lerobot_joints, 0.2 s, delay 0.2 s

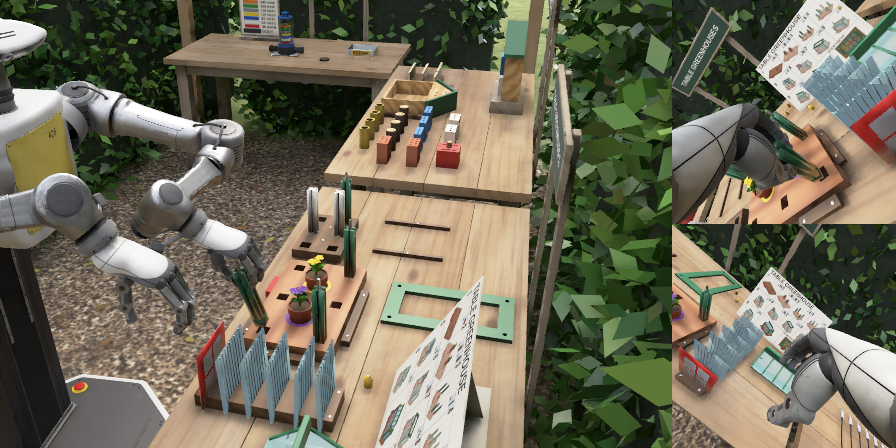R joints 52 103 -44 127 79 -60 48, 563 -442 301, 0 0 -100, 100 1 0, 68, tips 12 9 134, 25 93 136, 6 93 136, -11 93 132. L joints 81 14 -80 103 31 -102 91, 609 -136 167, 22 19 -96, -97 13 -20, 19, tips 16 -32 134, 25 -67 135, 6 -68 136, -11 -62 131. Torso joints 673. Base. Camera 976 -1226 926, -14 87 -48, 99 15 -1
{"right_j1.pos": 51.5, "right_j2.pos": 103.0, "right_j3.pos": -43.7, "right_j4.pos": 126.8, "right_j5.pos": 78.5, "right_j6.pos": -59.7, "right_j7.pos": 48.4, "right_grip.pos": 66, "right_thumb_x.pos": 11.7, "right_thumb_y.pos": 8.6, "right_thumb_z.pos": 134.0, "right_index_x.pos": 24.6, "right_index_y.pos": 93.0, "right_index_z.pos": 135.6, "right_middle_x.pos": 6.2, "right_middle_y.pos": 93.0, "right_middle_z.pos": 135.6, "right_ring_x.pos": -11.1, "right_ring_y.pos": 93.3, "right_ring_z.pos": 131.5, "left_j1.pos": 81.0, "left_j2.pos": 13.8, "left_j3.pos": -80.3, "left_j4.pos": 103.3, "left_j5.pos": 31.4, "left_j6.pos": -102.1, "left_j7.pos": 90.7, "left_grip.pos": 18, "left_thumb_x.pos": 15.5, "left_thumb_y.pos": -32.2, "left_thumb_z.pos": 134.1, "left_index_x.pos": 24.6, "left_index_y.pos": -67.1, "left_index_z.pos": 135.1, "left_middle_x.pos": 6.1, "left_middle_y.pos": -67.6, "left_middle_z.pos": 136.1, "left_ring_x.pos": -11.0, "left_ring_y.pos": -61.7, "left_ring_z.pos": 131.4, "t1.pos": 673.3, "forward.pos": 0.0, "left.pos": 0.0, "turn_left.pos": 0.0}

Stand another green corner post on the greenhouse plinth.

{"right_j1.pos": 51.6, "right_j2.pos": 103.0, "right_j3.pos": -43.6, "right_j4.pos": 126.8, "right_j5.pos": 78.7, "right_j6.pos": -59.7, "right_j7.pos": 48.4, "right_grip.pos": 66, "right_thumb_x.pos": 11.5, "right_thumb_y.pos": 8.7, "right_thumb_z.pos": 134.0, "right_index_x.pos": 24.6, "right_index_y.pos": 93.1, "right_index_z.pos": 135.6, "right_middle_x.pos": 6.2, "right_middle_y.pos": 92.9, "right_middle_z.pos": 135.6, "right_ring_x.pos": -11.0, "right_ring_y.pos": 92.6, "right_ring_z.pos": 131.5, "left_j1.pos": 81.5, "left_j2.pos": 12.4, "left_j3.pos": -81.1, "left_j4.pos": 101.6, "left_j5.pos": 30.7, "left_j6.pos": -101.8, "left_j7.pos": 91.0, "left_grip.pos": 4, "left_thumb_x.pos": 14.5, "left_thumb_y.pos": -43.1, "left_thumb_z.pos": 131.1, "left_index_x.pos": 24.1, "left_index_y.pos": -60.9, "left_index_z.pos": 133.1, "left_middle_x.pos": 6.2, "left_middle_y.pos": -61.0, "left_middle_z.pos": 133.4, "left_ring_x.pos": -11.0, "left_ring_y.pos": -61.6, "left_ring_z.pos": 131.4, "t1.pos": 672.3, "forward.pos": -0.1, "left.pos": 0.0, "turn_left.pos": 0.0}
